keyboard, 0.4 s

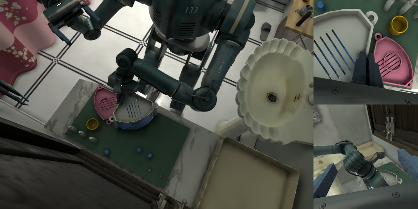R -221 490 433, 71 7 -70, -70 0 -71, 110. L -128 743 287, -21 88 -43, -89 0 45, 2. Base. Camera 899, 3 94 35, 100 -3 0

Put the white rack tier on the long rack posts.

L> f13 x2
